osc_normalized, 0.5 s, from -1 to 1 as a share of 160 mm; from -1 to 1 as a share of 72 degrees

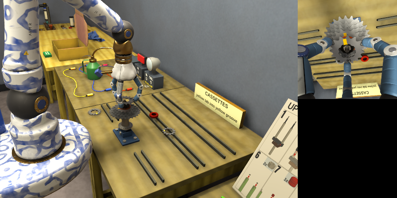R 378 55 170, 0 0 -100, 64 77 0, 67, tips 0 -42 146, 36 21 146, -35 21 146. Base. Camera 75 -716 603, 41 78 -46, 89 -46 2

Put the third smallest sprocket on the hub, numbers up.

[-0.008, -0.002, -0.044, 0.000, 0.000, 0.000, 0.26, 0.000, 0.000, 0.000, 0.000, 0.000, 0.000, 0.000, 0.000, 0.000, 0.000, 0.000, 0.000]
